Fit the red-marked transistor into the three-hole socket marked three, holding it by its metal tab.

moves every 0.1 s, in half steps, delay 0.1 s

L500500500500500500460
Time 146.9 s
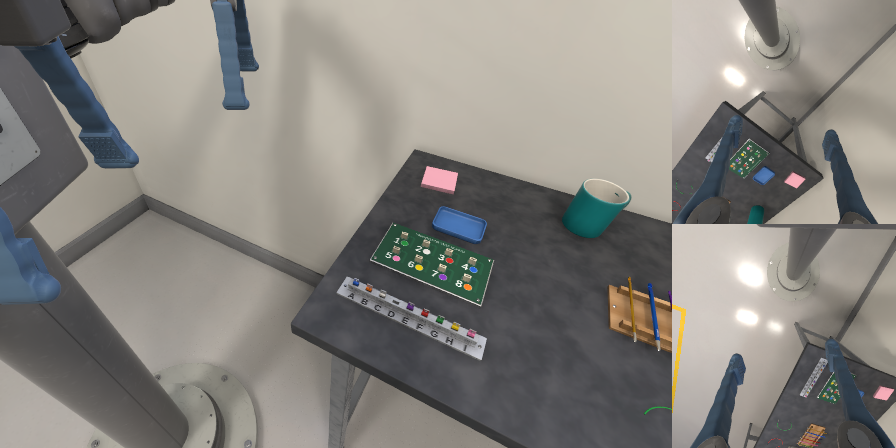C545 R458549296500600500493500600124e449503215 L470559379500600500493500600124e454522456

L510506493499492499460
L522516482497478497460
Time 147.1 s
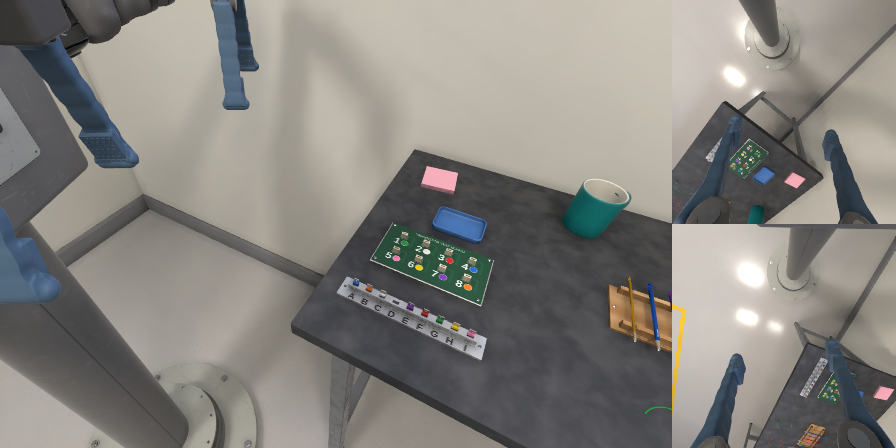C545 R458549296500600500493500600124e449503215 L470559379500600500493500600124e454522456

L547532462497454494500
L572548441494428492460
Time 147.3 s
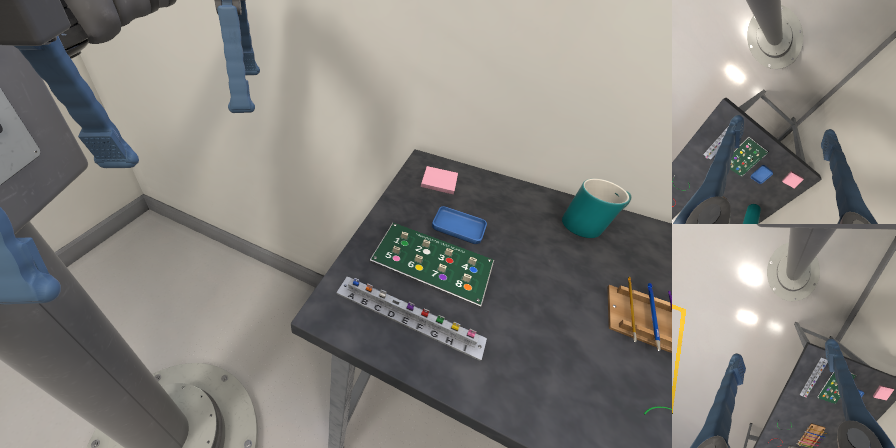C545 R458549296500600500493500600124e449503215 L472560378501600499486501599111e455523456

L591560426490410490460
L601566419487402491460
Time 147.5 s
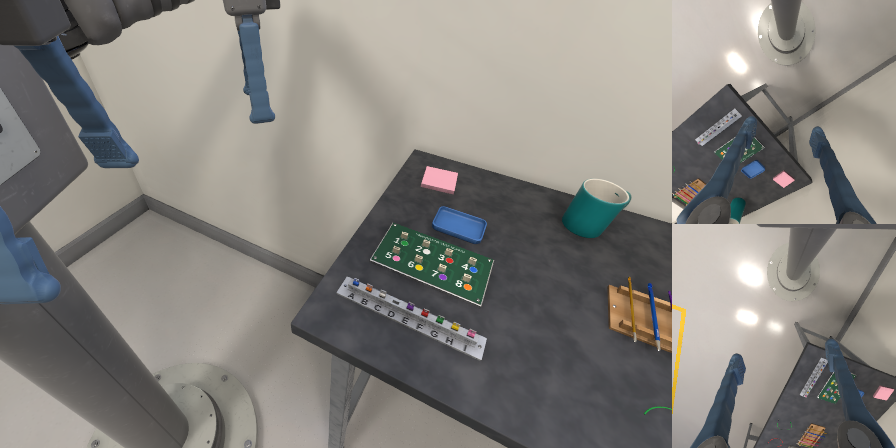C545 R458549296500600500493500600124e450503215 L478564373503600498466503594084e459524453

L602570417485398489460
L603570416483398489460e559572434
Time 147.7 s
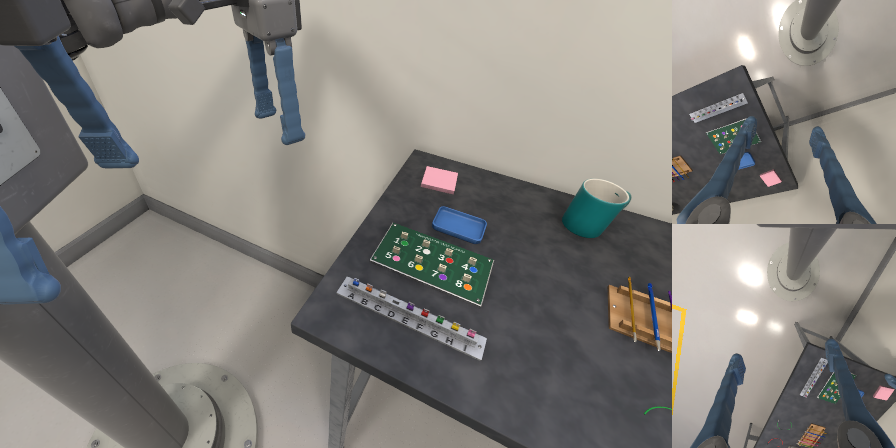C545 R458549296500600500493500600124e449503215 L486569367506600496442507581082e464529448

L603570416481398491460e553578432
L603570416478398491467e547582429
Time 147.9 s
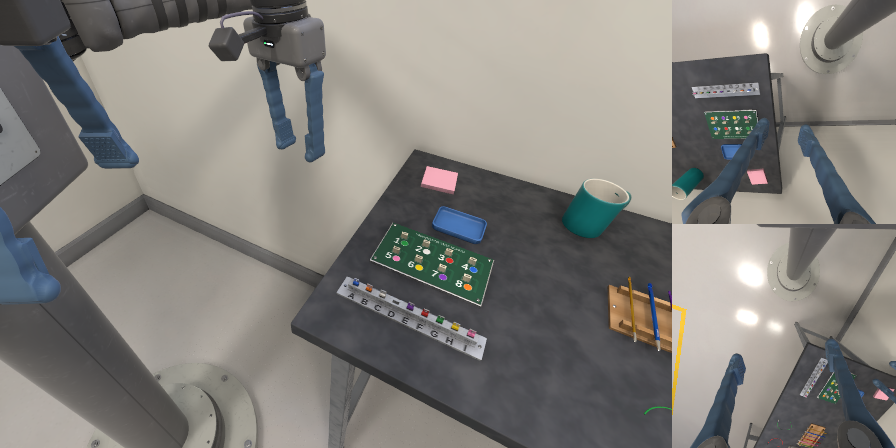C545 R458549296500600500493500600124e449503215 L495575360510599495421511561044e469533442

L603570416477398492500e541582426
L603570416474398492500e536580427
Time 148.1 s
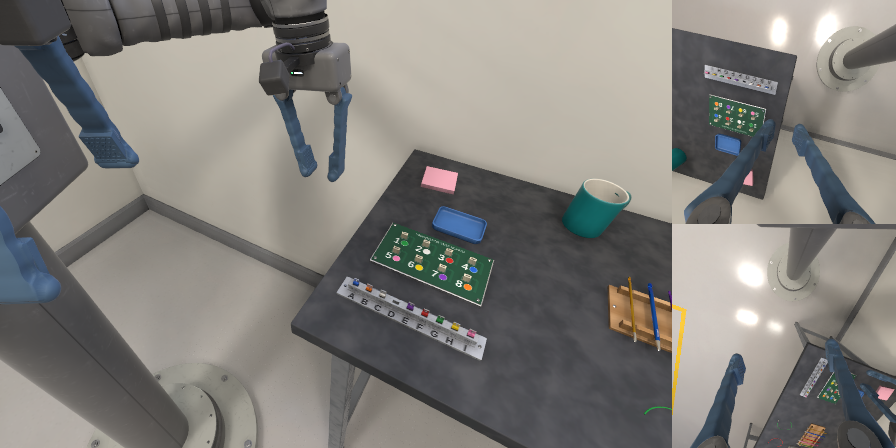C545 R458549296500600500493500600124e449503215 L503581353514599493408515535016e474540437

L606570416473398494500e532566428
L606570416472398495500e526548431
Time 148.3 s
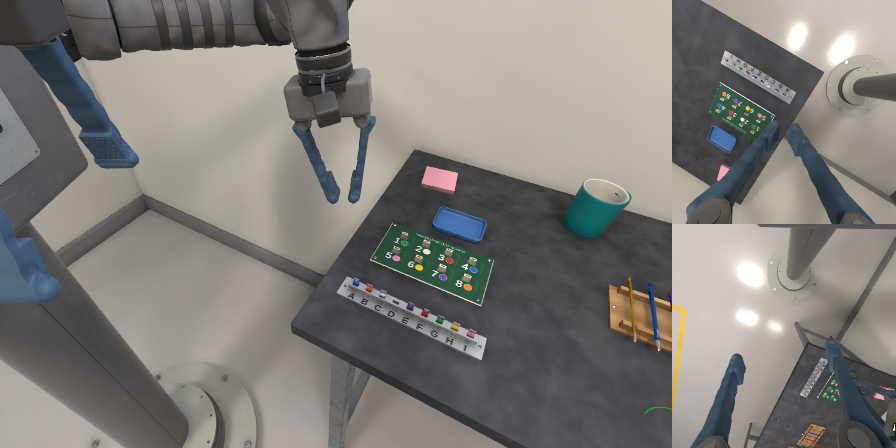C545 R458549296500600500493500600124e449503215 L512586346517598490402518506014e477546430

L605570417470400497500e525534433
L605570417467400497500e522530433
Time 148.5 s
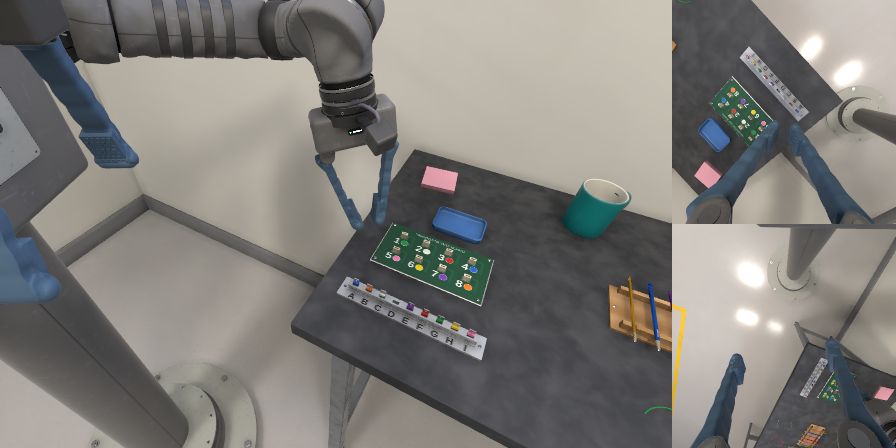C545 R458549296500600500493500600124e449503215 L520592339521597489404518477014e480551424

L601578422466402498500e516532436
L595588428463402498500e512536440
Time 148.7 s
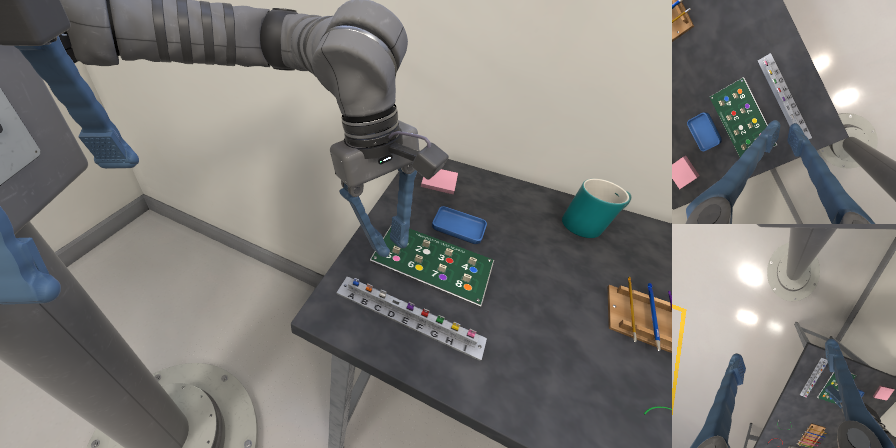C545 R458549296500600500493500600124e449503215 L529598333524596487415515450014e482553418

L579588442466412498500e507538452
L560576460472430498500e502534469
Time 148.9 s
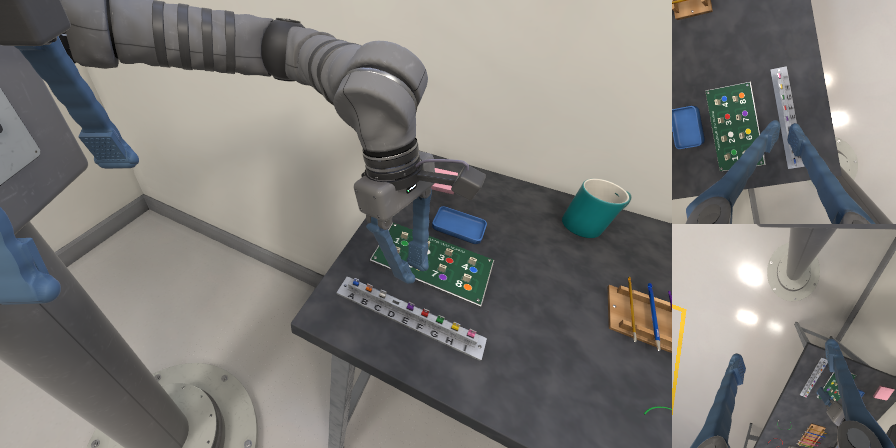C545 R458549296500600500493500600124e449503215 L536605327528595485432509427014e483555413

L537552478480454498500e499524483
L518530489489476498500
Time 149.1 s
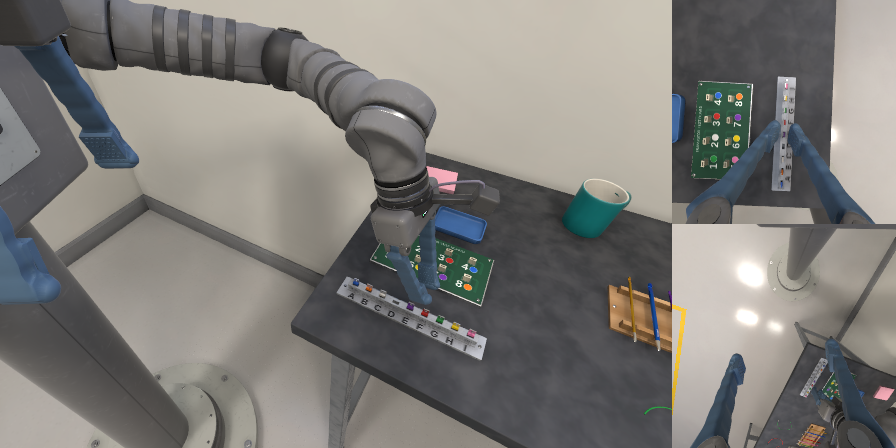C545 R458549296500600500493500600124e449503215 L541611324531594484447503415014e484558409

L508512497
hold
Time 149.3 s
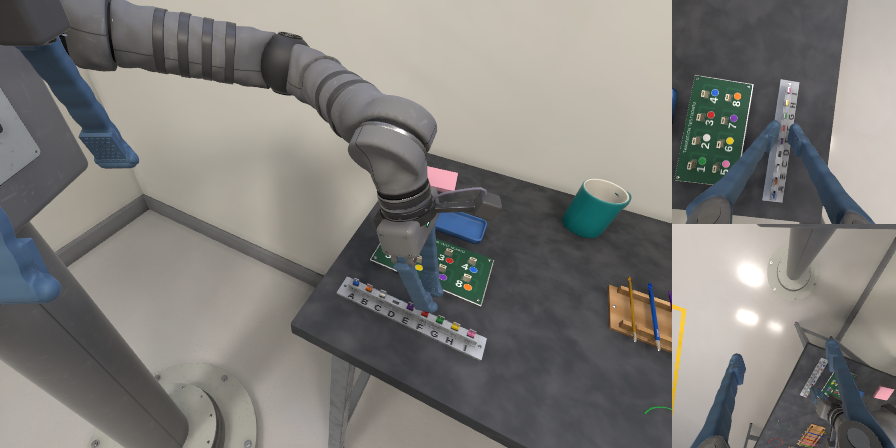C545 R458549296500600500493500600124e450503215 L542614323533593483453500412014e484560408

hold
hold
L506510497
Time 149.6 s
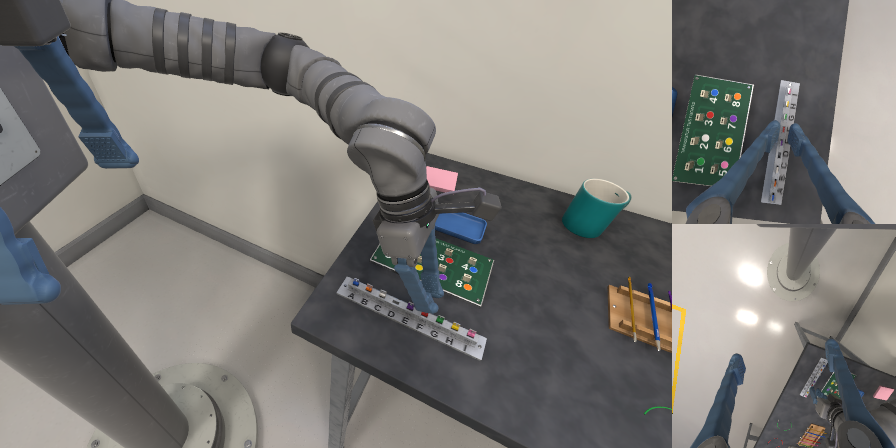C545 R458549296500600500493500600124e449503215 L542614323533593483453500412014e483560408

L511520494
L514530491
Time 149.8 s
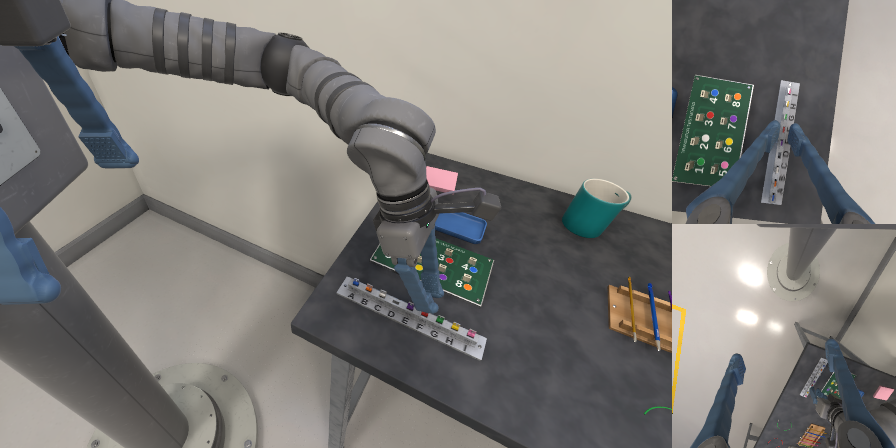C545 R458549296500600500493500600124e449503215 L543614323533593483453500412014e483560408

L512532493
L507528496
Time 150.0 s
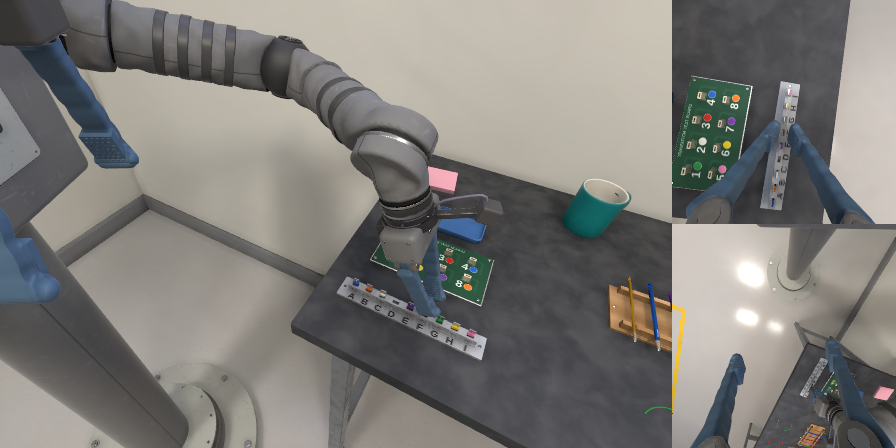C545 R458549296500600500493500600124e449503215 L544616322533593483453500412014e483561407

L504520498
L503512500
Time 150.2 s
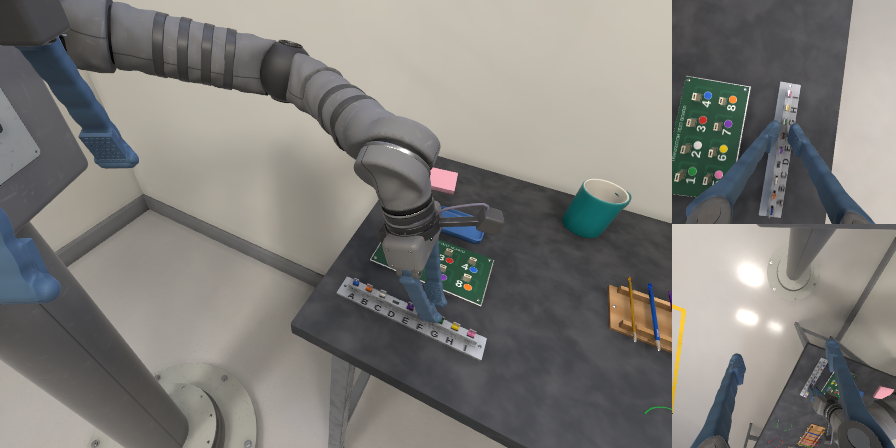C545 R458549296500600500493500600124e449503215 L545619321533593483453500412014e483563406

hold
hold
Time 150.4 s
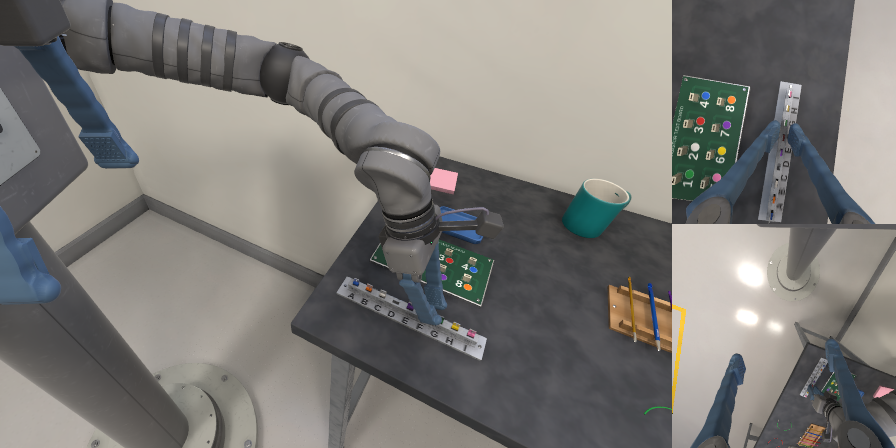C545 R458549296500600500493500600124e449503215 L545620321533593483453500412014e483563406

L499500499500500500486
hold
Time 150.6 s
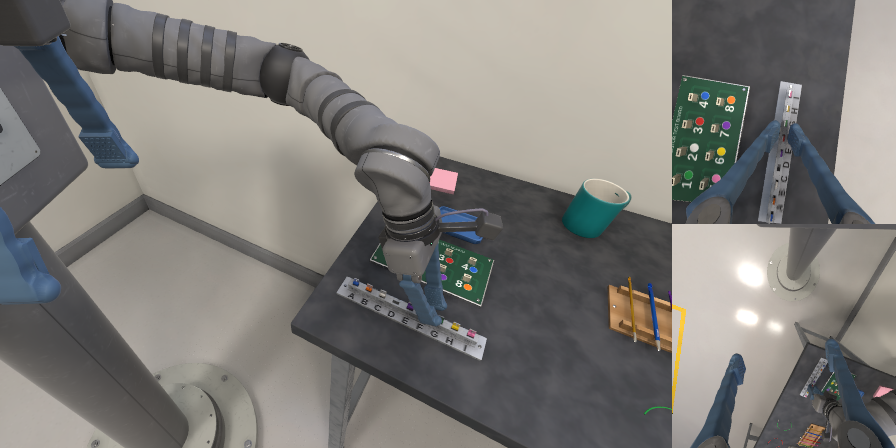C545 R458549296500600500493500600124e449503215 L545620321533593483453500412014e483563406

hold
L500500500
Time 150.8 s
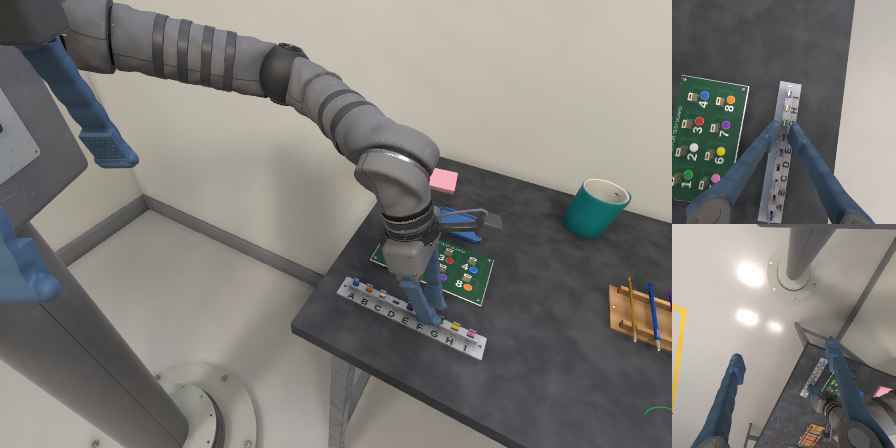C545 R458549296500600500493500600124e449503215 L545620321533593483453500412014e483563406

hold
hold
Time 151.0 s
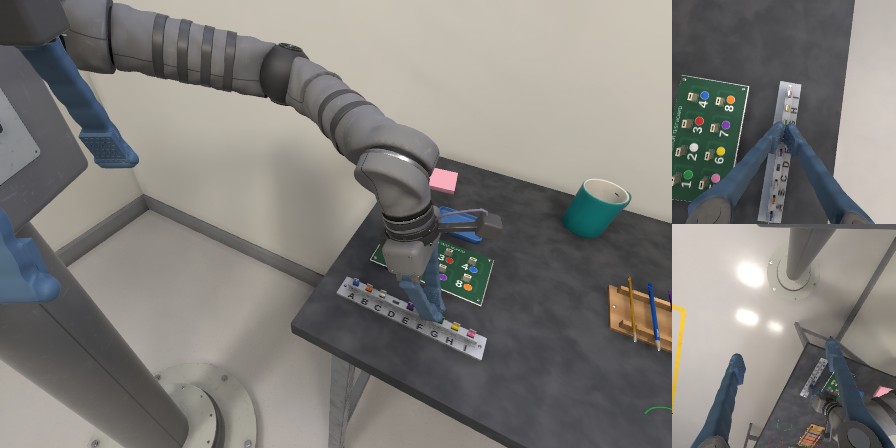C545 R458549296500600500493500600124e449503215 L545620321533593483453500412000e483563406

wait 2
L500492500
L500484500
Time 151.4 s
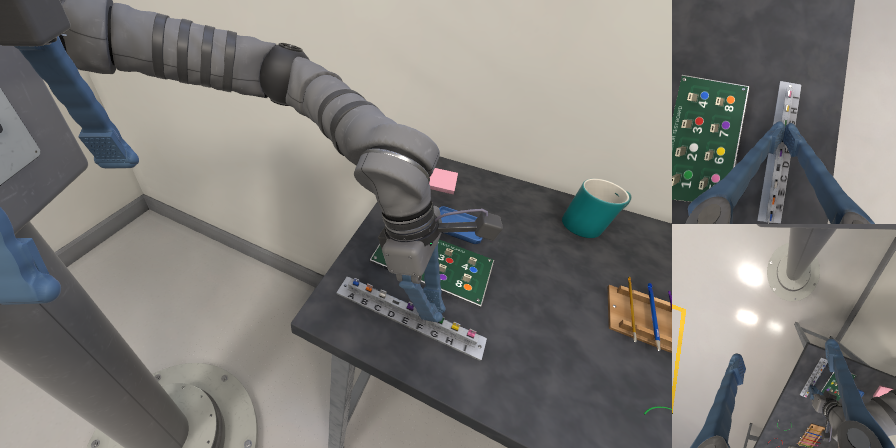C545 R458549296500600500493500600124e449503215 L545620321533593483453500412000e483563406

L500470500
L502458504
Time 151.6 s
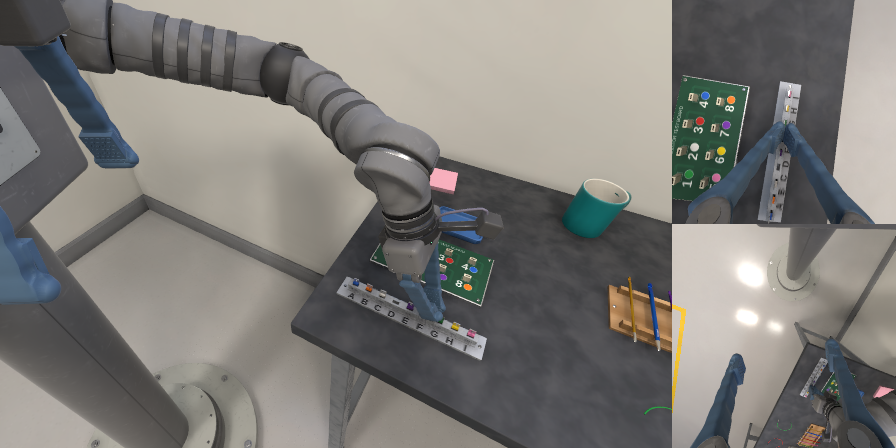C545 R458549296500600500493500600124e449503215 L545620321533593483453500412000e483563406

L514448524
L524446547
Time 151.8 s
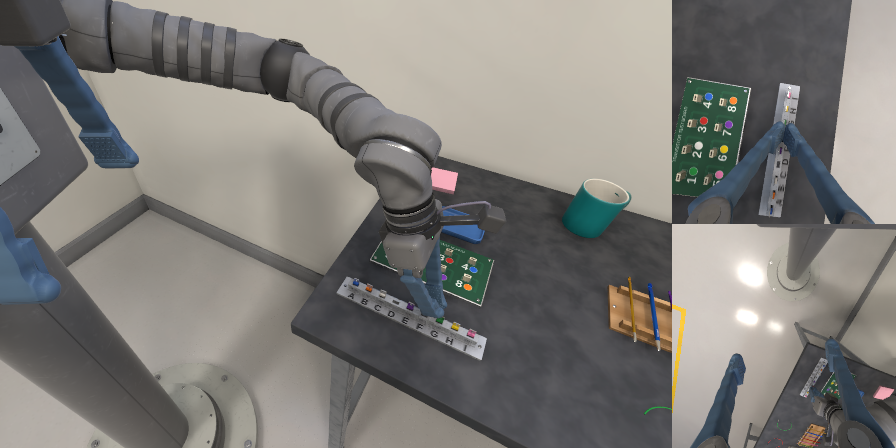C545 R458549296500600500493500600124e449503215 L545617321533593483453500412000e484561406

L538460574
L547478590
